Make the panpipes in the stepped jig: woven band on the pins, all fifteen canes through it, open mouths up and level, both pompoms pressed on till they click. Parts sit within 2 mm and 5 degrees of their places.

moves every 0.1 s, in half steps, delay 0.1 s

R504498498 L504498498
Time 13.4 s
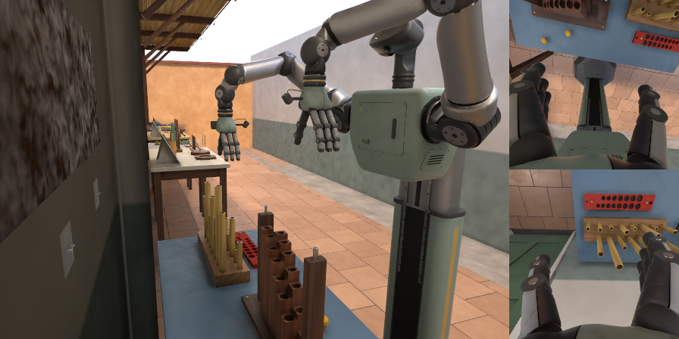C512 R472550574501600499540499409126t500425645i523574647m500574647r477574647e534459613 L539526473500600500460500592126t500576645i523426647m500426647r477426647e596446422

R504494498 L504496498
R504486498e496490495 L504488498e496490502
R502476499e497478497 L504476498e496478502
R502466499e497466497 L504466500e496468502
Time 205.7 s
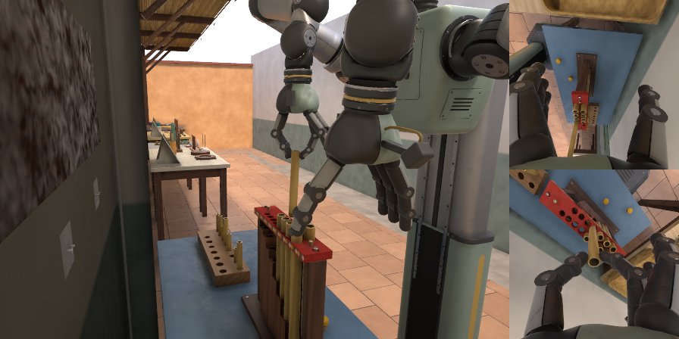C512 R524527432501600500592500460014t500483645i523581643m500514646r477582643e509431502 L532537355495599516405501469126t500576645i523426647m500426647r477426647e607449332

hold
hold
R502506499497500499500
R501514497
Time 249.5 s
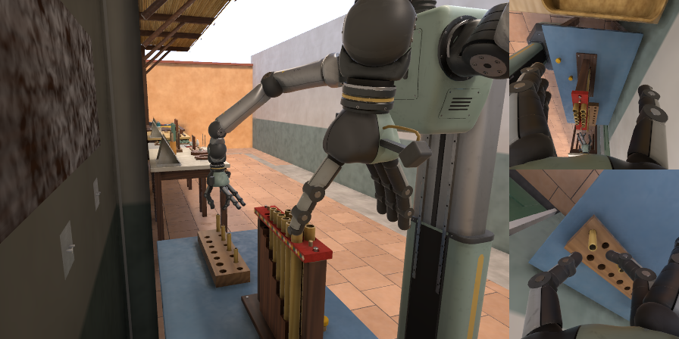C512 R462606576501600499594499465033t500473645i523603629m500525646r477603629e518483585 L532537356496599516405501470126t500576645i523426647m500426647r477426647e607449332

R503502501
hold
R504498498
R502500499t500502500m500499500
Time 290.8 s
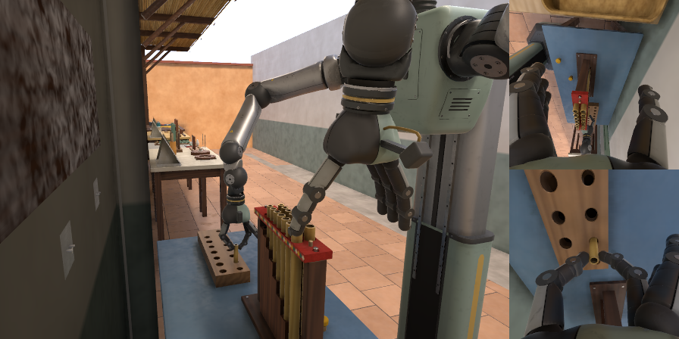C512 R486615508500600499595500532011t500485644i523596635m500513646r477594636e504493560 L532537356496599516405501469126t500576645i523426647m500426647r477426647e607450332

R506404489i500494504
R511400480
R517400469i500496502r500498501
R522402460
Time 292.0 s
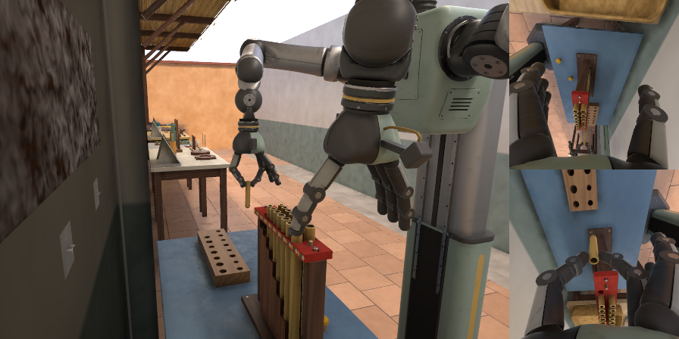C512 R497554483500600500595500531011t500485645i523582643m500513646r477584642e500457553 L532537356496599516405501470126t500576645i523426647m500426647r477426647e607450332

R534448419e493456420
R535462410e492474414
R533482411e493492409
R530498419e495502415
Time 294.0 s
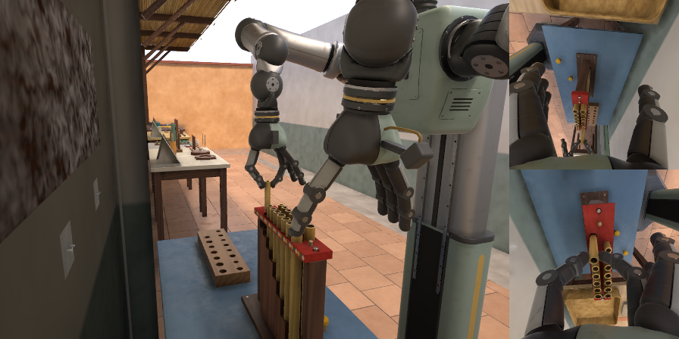C512 R509549450502600501595497532011t500485645i523582643m500513646r477583642e498449518 L532537355496599517405501470126t500576645i523426647m500426647r477426647e607450332

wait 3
R502500504
hold
hold
R502498504
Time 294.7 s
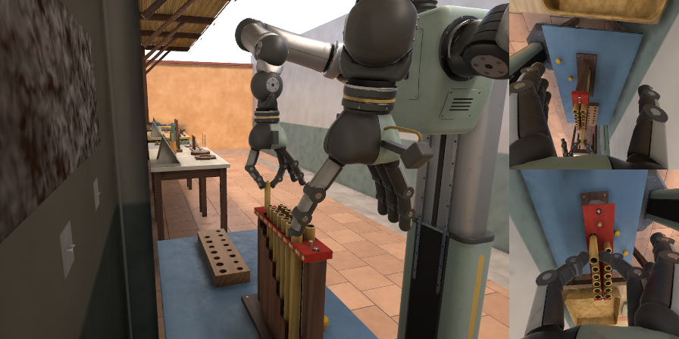C512 R509549451502600500595498532011t500485645i523582643m500513646r477583642e498449519 L532537355496599517405501469126t500576645i523426647m500426647r477426647e607450332

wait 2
R501502502
R503506501501502502500
R503510501
R502514504500500500500
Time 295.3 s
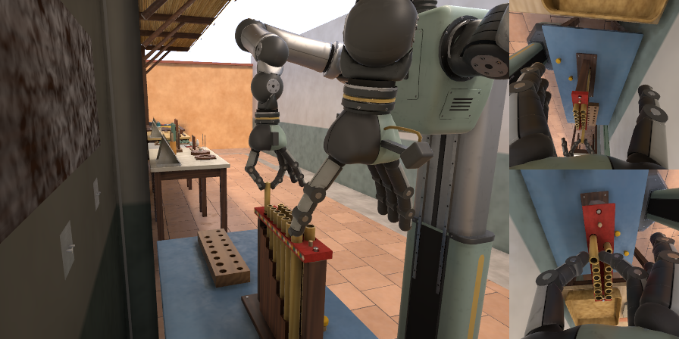C512 R509550450502600501595498531011t500485645i523582643m500513646r477583642e498450518 L532537355496599516405501470126t500576645i523426647m500426647r477426647e607450332

R502516504
R502520504
R502524504
R502526504
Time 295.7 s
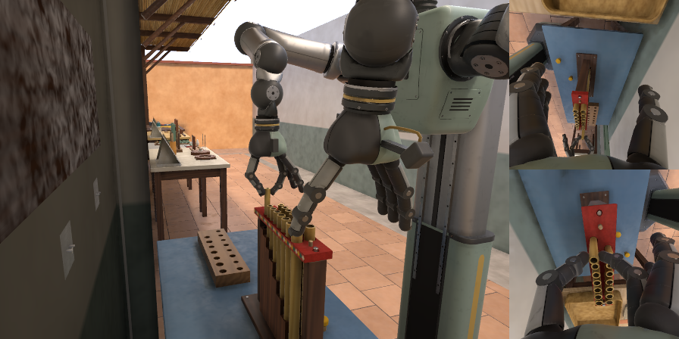C512 R509554450502600501595498532011t500485645i523582643m500513646r477583642e498452518 L532537355495599516405501469126t500576645i523426647m500426647r477426647e607450332

R503526503
R503524501
R501518502
R502518504
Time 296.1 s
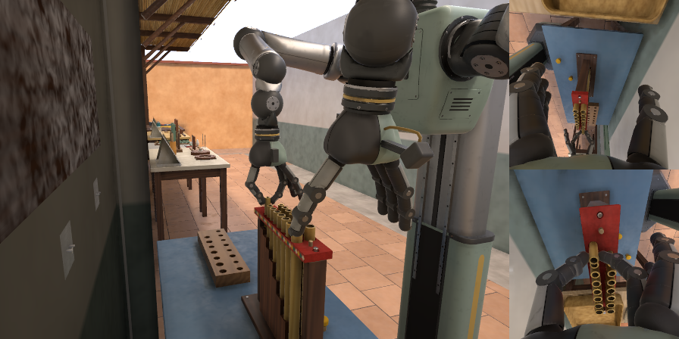C512 R509560450502600501595498532011t500485645i523582643m500513646r477583642e497456516 L532537355496599516405501470126t500576645i523426647m500426647r477426647e607450332

R502520504
R502516504
hold
hold
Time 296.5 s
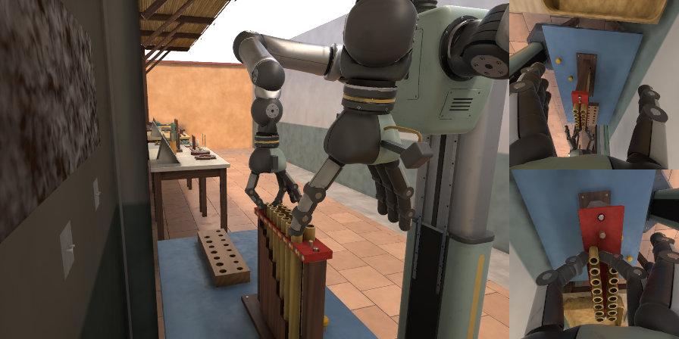C512 R509563450502600501595498532011t500485645i523582643m500513646r477583642e497458516 L532537355495599516405501470126t500576645i523426647m500426647r477426647e607450332

hold
R501498502t500502499m500497499 L502488504
R501496502t500501500m500499500 L502476504
Rt500499500m500501500 L502466504
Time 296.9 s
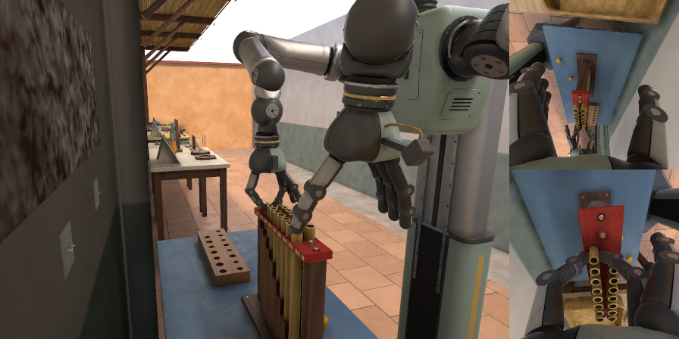C512 R509563450502600501595498532011t500484645i523582643m500513646r477583642e497458516 L532536355496599517405501469126t500576645i523426647m500426647r477426647e607449332

R502494504t500499500 L501464502
R502484504t500499500m500501500 L501462502
R503472503498500501500t500498500m500501500 L502462504
R505456502t500495500i500501499m500505500r500501499e505468507 L502462504
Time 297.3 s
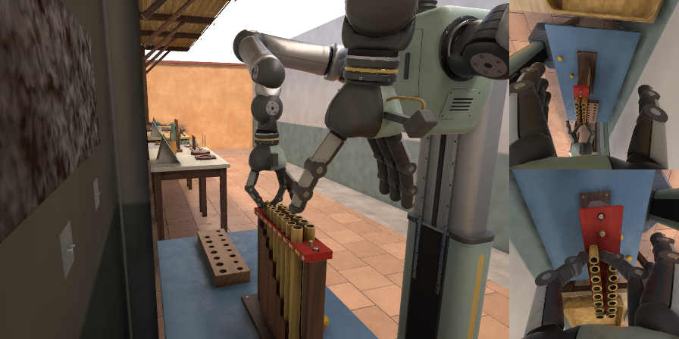C512 R509561450502600501595498532014t500483645i523582643m500515646r477583642e497457516 L532528355495599516405501469126t500576645i523426647m500426647r477426647e608447332

R510446502498500501500t500492500i500511494m500509500r500510494 L502462504
R530458500t500489500i500513492m500512500r500513492 L502462504
R553478496t500488500i500513491m500513500r500512492 L503464503
R574494489501500502500t500488500i500511492m500512500r500510492 L502464504e496472511
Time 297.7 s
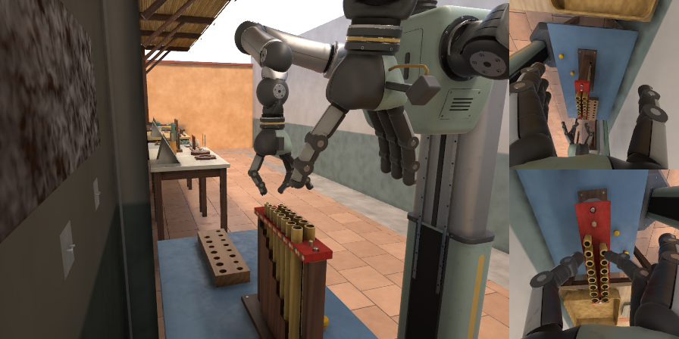C512 R514552450502600499595499532032t500475645i523592637m500524646r477593637e498451518 L532520355495599516405501469126t500576645i523426647m500426647r477426647e609445333

R590504480i500508494r500507494 L501462502e498462514
R591518468i500505496r500505496 L503466501e496472511
R585530456i500502498r500503498 L502472504e494484507
R577538446i500503497 L502484504
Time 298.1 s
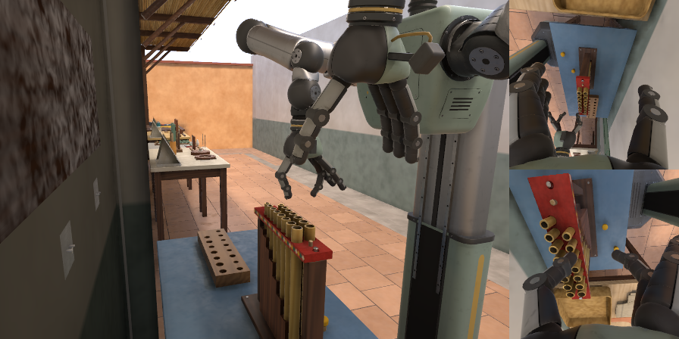C512 R532554445500600500595500532051t500465645i523600632m500534646r477601630e500452507 L532513355495599516405501470126t500576645i523426647m500426647r477426647e609439335

R571542442
R568544441
R568544441
R570544441
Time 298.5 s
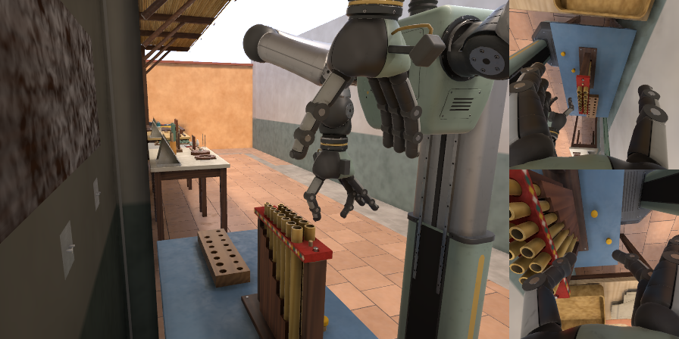C512 R547564431501600500595499532051t500465645i523600631m500534646r477602629e505460487 L532512355496599516405501469126t500576645i523426647m500426647r477426647e609438336

R568542441
R568544441 L502498504
R565544445
R552550455e545570454
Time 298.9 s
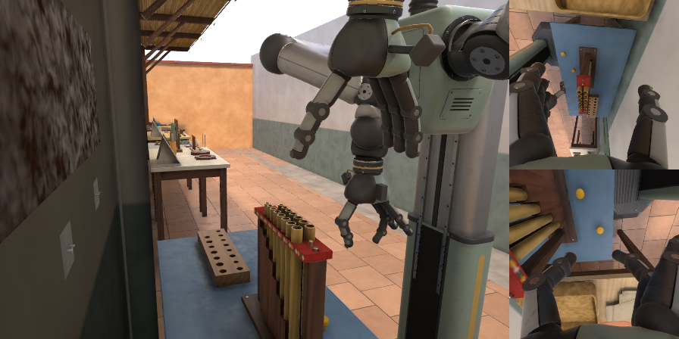C512 R562574418501600500595499532051t500465645i523600631m500534646r477602629e516469470 L532512355496599516405501470126t500576645i523426647m500426647r477426647e609438336

R535556469e529612483
R517548488e516598502
R507532501e509554505
R502514504
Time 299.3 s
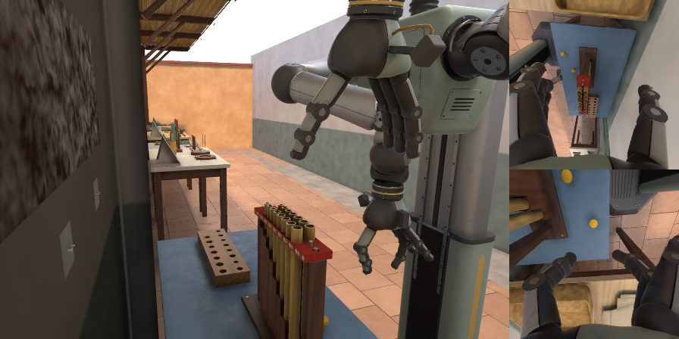C512 R569584412501600500595499532052t500465645i523600631m500534646r477602629e524488465 L532512355496599516405501469126t500576645i523426647m500426647r477426647e609438336

hold
hold
hold
hold
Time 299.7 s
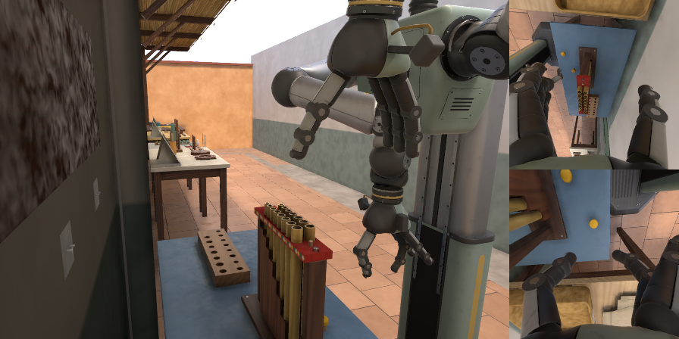C512 R569586412500600500595500532052t500465645i523600631m500534646r477602629e524490465 L532512355496599516405501470126t500576645i523426647m500426647r477426647e609438336

hold
L501498506
L499498507
hold
hold
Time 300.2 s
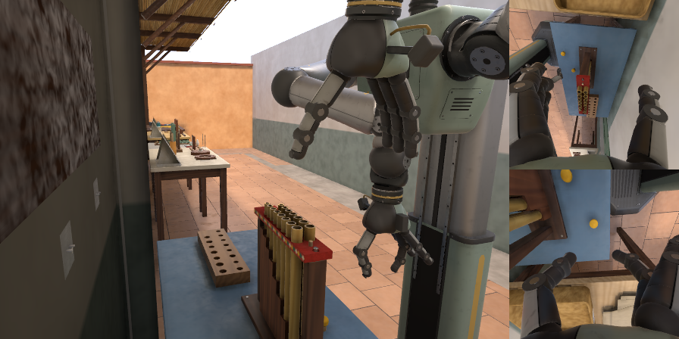C512 R569586412501600499595500532052t500465645i523600631m500534646r477602629e524490465 L532512356496599516405501470126t500576645i523426647m500426647r477426647e608438336

hold
R501502502 L503500503
R502510504e503512497 L502508504e498510501
R502522504e501524497 L502520504e496524502
R501532502e501536497 L502532504e496536502
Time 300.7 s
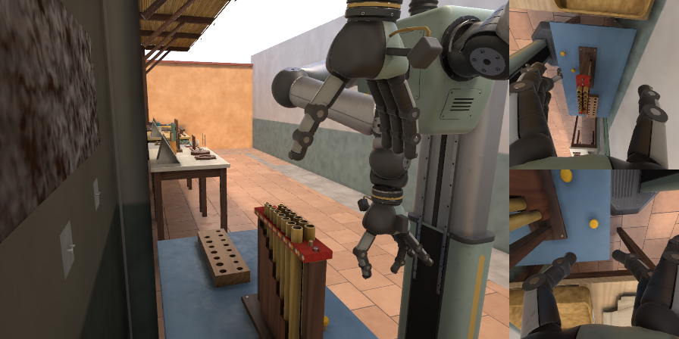C512 R569587412500600499595500532052t500465645i523600631m500534646r477602629e524491465 L532513356495599516405501470126t500576645i523426647m500426647r477426647e608439336

R501542502e504546498 L502542504e497544499
R501552502e505550498 L502552504e497546497
R502546504e504544498 L503546503e497542499
R502538504500500500500e501540497 L503538501e498540501
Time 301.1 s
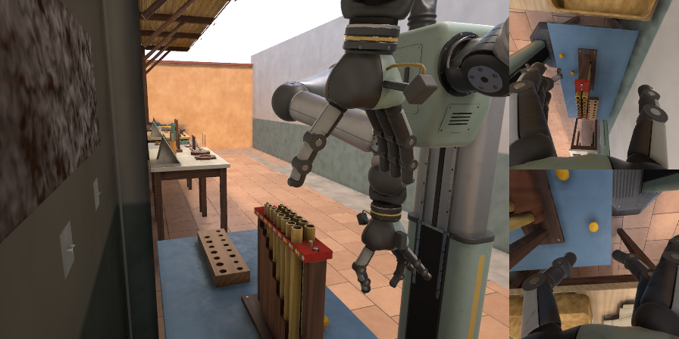C512 R569596412501600500595500532052t500465645i523600631m500534646r477602629e524500465 L532523356496599516405501470126t500576645i523426647m500426647r477426647e608448336

R501538502e501540497 L502538504e498542501
R501542502e502544499 L502540504e496544500
R501538502e502540499 L502538504e496542500
R501536502e502538499 L501536502e498540501
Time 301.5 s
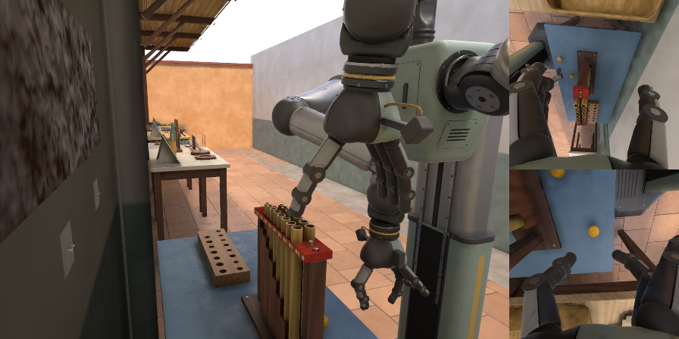C512 R569606412501600500595500532052t500465645i523600631m500534646r477602629e524509465 L532532356496599516405501470126t500576645i523426647m500426647r477426647e608457335

R503538503e501540497 L501536502e498540501
R503540503e502544499 L502538504e496542502
R502540504e502544499 L502540504e496542502
R501542502e502542499 L502542504e497544499
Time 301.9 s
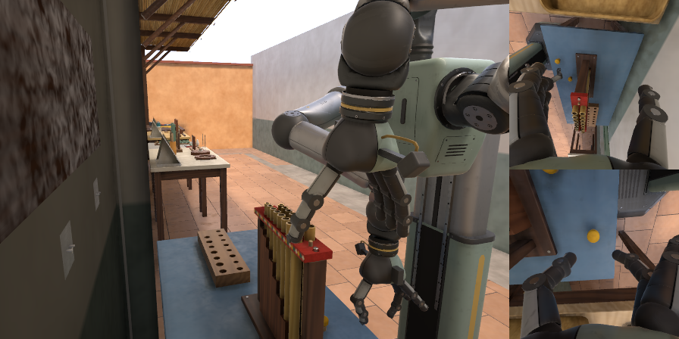C512 R569614412501600500595500532052t500465645i523600631m500534646r477602629e524518465 L532541356496599516405501470126t500576645i523426647m500426647r477426647e608466336

R501538502e502538499 L502538504e497540499
R501534502e502536499 L503534503e498536501
R501528502e499534498 L502528504e499534503
R502518504e497528499 L502518504e497528503
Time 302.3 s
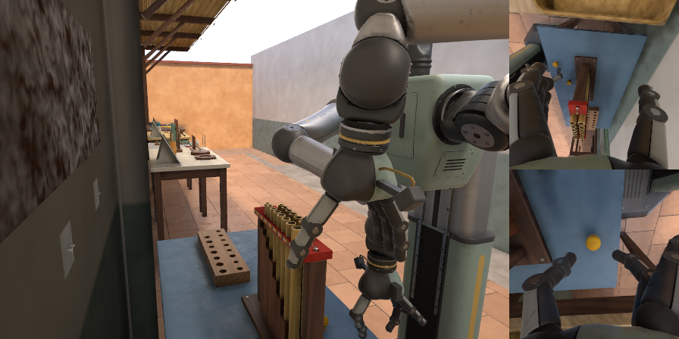C512 R569623412501600500595499532052t500465645i523600631m500534646r477602629e524527465 L532550356496599516405501470126t500576645i523426647m500426647r477426647e608474335

R502506504
hold
hold
hold
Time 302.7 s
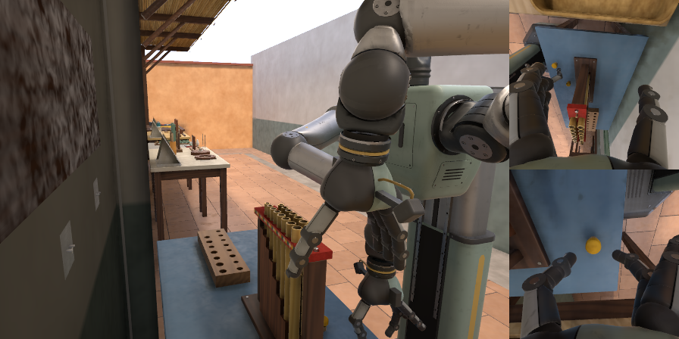C512 R569625412501600500595500532052t500465645i523600631m500534646r477602629e524530465 L532552356495599516405501470126t500576645i523426647m500426647r477426647e609478336

hold
R501506502t500502500i500502498m500498500
R499514503t500506500m500495500
R499524503t500509500m500492500
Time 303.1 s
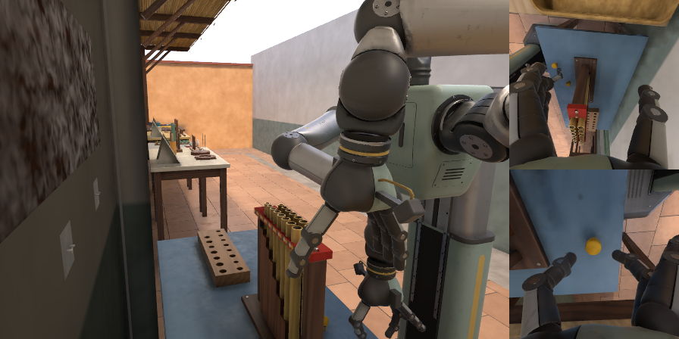C512 R569626412501600500595500532050t500465645i523600632m500533646r477602629e524530465 L532552356496599516405501470126t500576645i523426647m500426647r477426647e608478336

R501532502t500511500m500489500
R501526502t500512500m500489500
R501518502t500512500m500489500e505518502
R501508502t500502500m500498500e503516503
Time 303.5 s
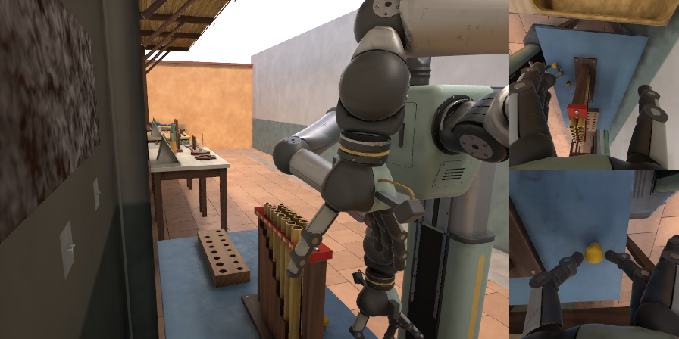C512 R569632412500600500595500532027t500477645i523599632m500522646r477602629e525533465 L532552356496599516405501470126t500576645i523426647m500426647r477426647e608478336

Rt500505498i500501499m500493498r500498501e501506502
Rt500507497i500498502m500489496r500495505
Ri500494504r500494505
Rt500507498i500493505m500489497r500494505
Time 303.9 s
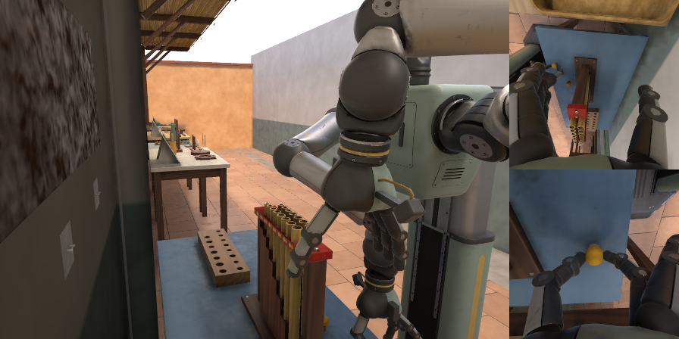C512 R569633412501600500595499532022t500480645i523598634m500519646r477599632e525535466 L532552356496599516405501470126t500576645i523426647m500426647r477426647e608478336

Ri500494505r500494505
R501488502i500493504r500493505
R501472502i500493504r500493505
R501446502e491464495
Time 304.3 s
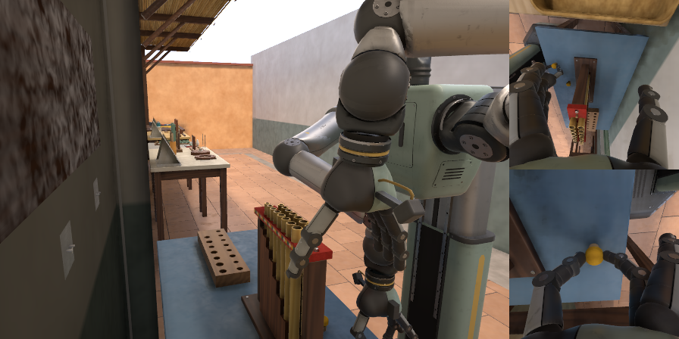C512 R569631412501600500595500532021t500480645i523589640m500519646r477592638e525535466 L532552356496599516405501470126t500576645i523426647m500426647r477426647e608478336

R499424503i500493504r500495503e489432490
R494410501e486402493
R488400499i500494503e490382493 Le498498501
R482396499r500497501e496376500
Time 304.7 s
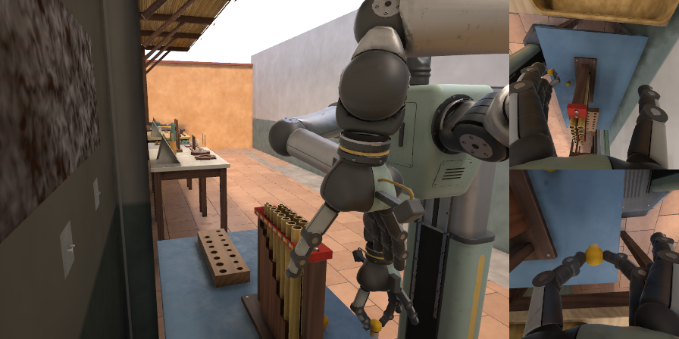C512 R567615412500600499595500532021t500480645i523582644m500519646r477586642e522521465 L532552356496599516405501470126t500576645i523426647m500426647r477426647e608478336

R478400501e496396511
R476402500i500498501m500489496r500497502e497404519
R476400500r500495502e498410525
R473398499e507406525
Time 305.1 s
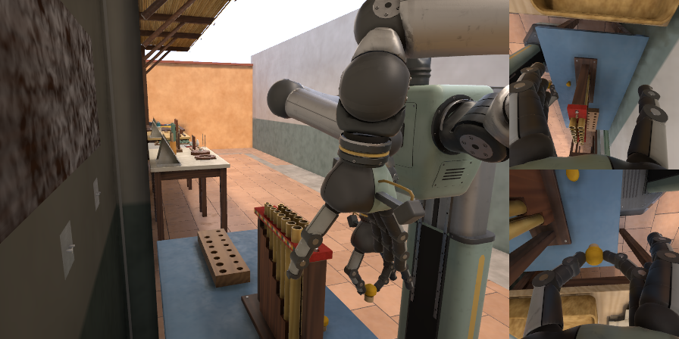C512 R561590411500600500595500532021t500480645i523578645m500519646r477582644e521492468 L532552356496599516405501470126t500576645i523426647m500426647r477426647e608477336

R474402501r500498501e508418527
R476400500r500498501e513418529
R478400499e518420531
R473400499500500500500e520428530
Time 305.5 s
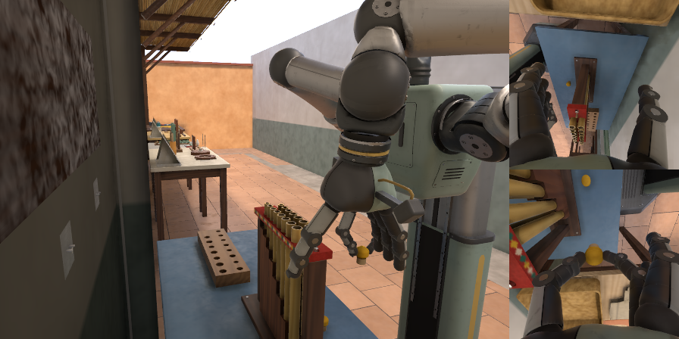C512 R556571411500600500595500532021t500480645i523578645m500519646r477579645e523478473 L532552356496599516405501470126t500576645i523426647m500426647r477426647e609477336

R468406497e527428532
R450422491e527440525
R434442485e519466513
R421468480
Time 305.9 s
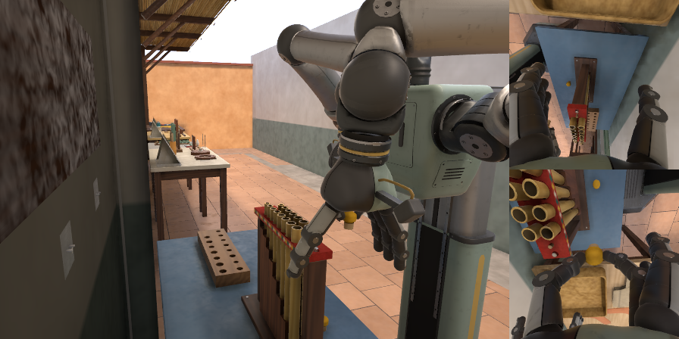C512 R547553409501600500595500532021t500480645i523578645m500519646r477578645e528462480 L532552356496599516405501470126t500576645i523426647m500426647r477426647e609477336

R416490478
R433508482
R455520487
R479526496
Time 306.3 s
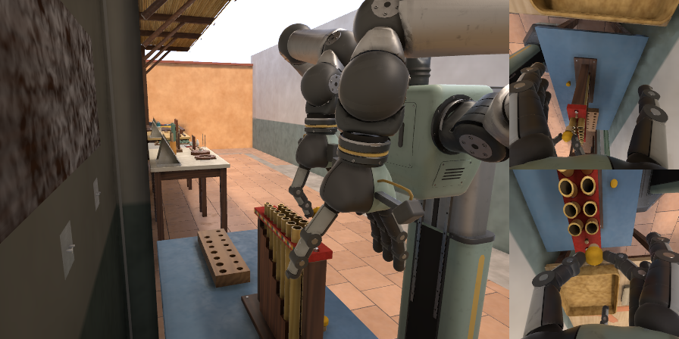C512 R530552403501600500595499532021t500480645i523578645m500519646r477578645e529463479 L532552356496599516405501470126t500576645i523426647m500426647r477426647e609477336

R495526502
R502514504
hold
hold
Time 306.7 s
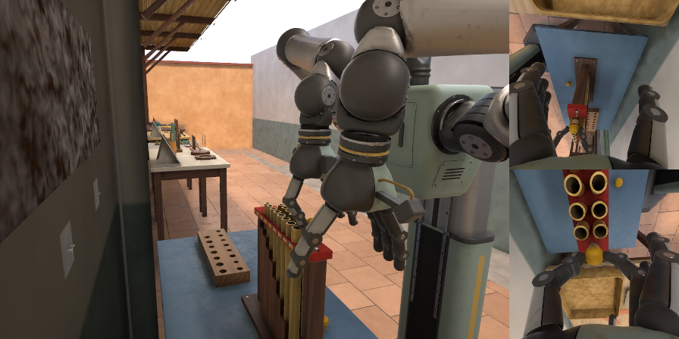C512 R529556403501600500595499532021t500480645i523578645m500519646r477578645e528465478 L532552356496599516405501470126t500576645i523426647m500426647r477426647e609477336

R503500503
R501504502499498498500
R497506499500498496500
R496506500500500496500
R499506503
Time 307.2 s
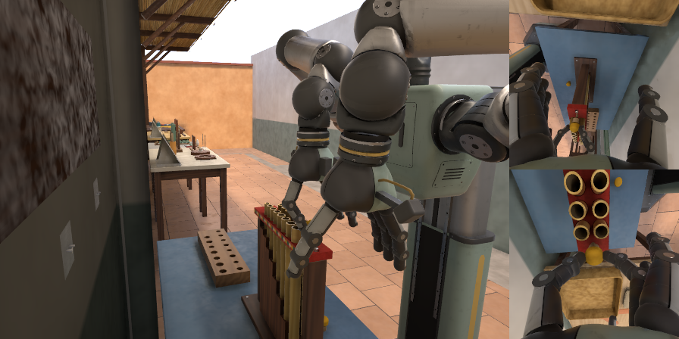C512 R529557403503600500595497532021t500480645i523578645m500519646r477578645e527466477 L532552356496599516405501470126t500576645i523426647m500426647r477426647e609477336

R502506504
R502506504
R502508504
R501510502
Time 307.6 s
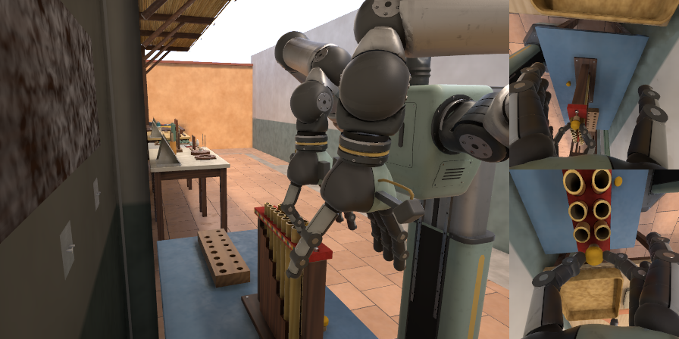C512 R529559403503600500595497532021t500480645i523578645m500519646r477578645e526467477 L532552356496599516405501470126t500576645i523426647m500426647r477426647e609477336

R501510502
R502508504
R502506504
R502504504
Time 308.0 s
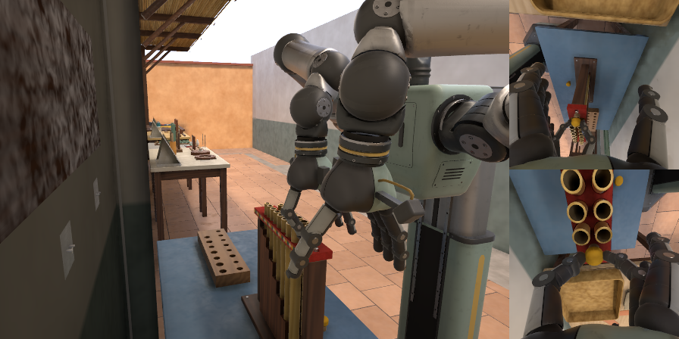C512 R529561402503600500595497532021t500480645i523578645m500519646r477578645e526468477 L532552356496599516405501470126t500576645i523426647m500426647r477426647e609477336

R502506504
R501506502
R501498502
hold
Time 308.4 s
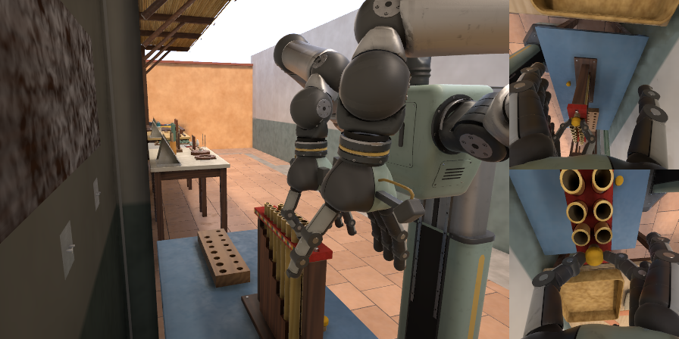C512 R529561403503600500595497532021t500480645i523578645m500519646r477578645e526468477 L532552356496599516405501470126t500576645i523426647m500426647r477426647e609477336

hold
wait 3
R502496504
R502494504
R502492504
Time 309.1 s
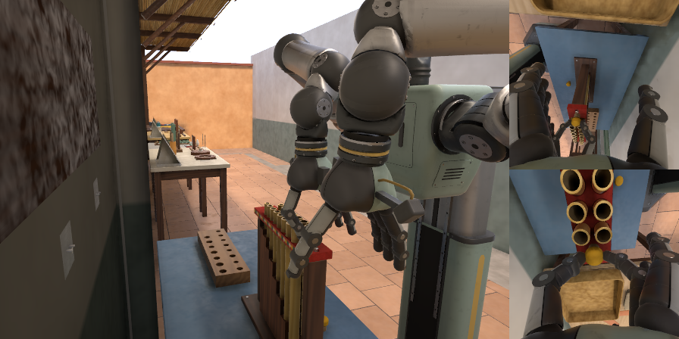C512 R529561403503600500595497532021t500480645i523578645m500519646r477578645e526468477 L532552356496599516405501470126t500576645i523426647m500426647r477426647e609477336

R503492503
hold
hold
hold
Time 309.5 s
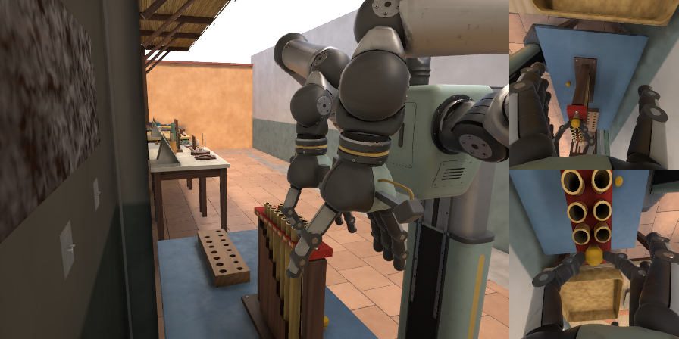C512 R529560403503600500595497532021t500480645i523578645m500519646r477578645e526468477 L532552356496599516405501470126t500576645i523426647m500426647r477426647e609477336

R501500502
R501504502
R503504501
R501504502
hold
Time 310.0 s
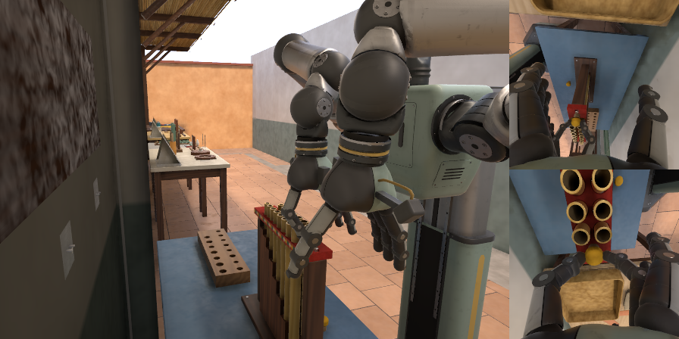C512 R529561402503600500595497532022t500480645i523578645m500519646r477578645e526468477 L532552356496599516405501470126t500576645i523426647m500426647r477426647e609477336

R502500504
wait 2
R502498504t500504499m500495499
Rt500499500m500499500
R501496502m500501500
R501494502t500499500
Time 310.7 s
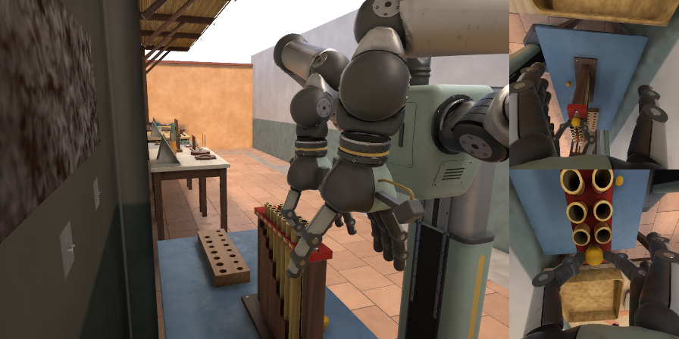C512 R529561403503600500595497532023t500479645i523578645m500520646r477578645e526468477 L532552356496599516405501470126t500576645i523426647m500426647r477426647e609477336

R502484504t500499500m500501500
R504470505t500499500
R507454506t500495500i500502499m500505500r500502499
R510448509499504503500t500491500i500513493m500509500r500513493
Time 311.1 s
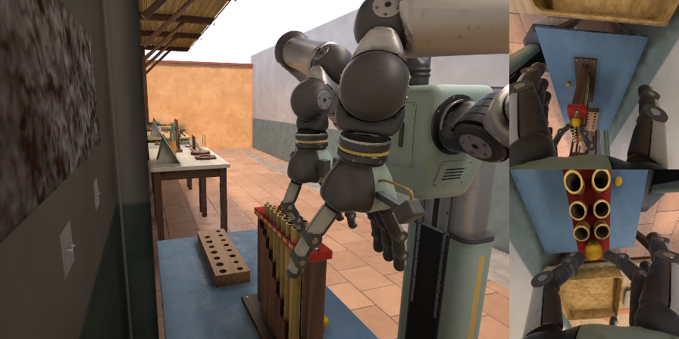C512 R529557403503600500595497532025t500478645i523578645m500521646r477578645e526466477 L532552356496599516405501470126t500576645i523426647m500426647r477426647e609477336

R524462514499512503500t500488500i500516491m500512500r500514492
R541484523499518503500t500490500i500515491r500514492
R558494531499526503500i500512491m500506500r500513491e495490518
R571500536499532503500i500510492r500511492e501482517
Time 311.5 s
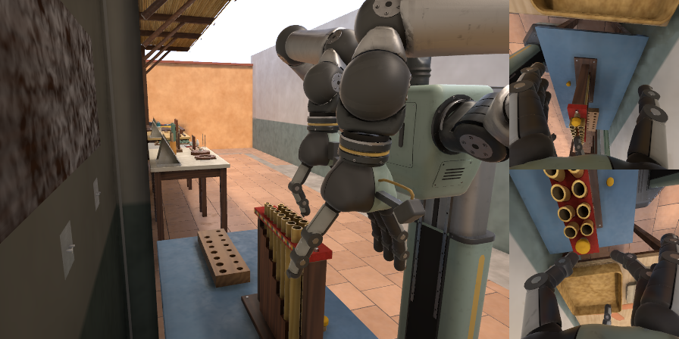C512 R535550406501600499598499522048t500467645i523594637m500532646r477593637e527462481 L532552356496599516405501470126t500576645i523426647m500426647r477426647e609477336

R570508539499534503500r500506495e499490512
R561520539499536503500r500504496
R545536537498536501500
R529550535496536502500i500501499
